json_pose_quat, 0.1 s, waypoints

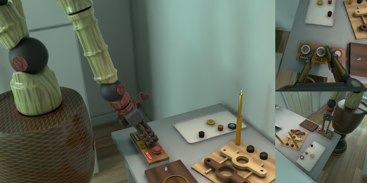R 411 -8 823, 41 22 -89, 46 -89 -1, 35. Camera 366 -1098 1584, 2 89 -46, 100 -6 -8
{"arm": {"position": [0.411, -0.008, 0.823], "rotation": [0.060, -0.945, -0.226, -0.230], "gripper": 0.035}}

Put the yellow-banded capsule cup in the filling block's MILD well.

{"arm": {"position": [0.411, -0.008, 0.819], "gripper": 0.032}}
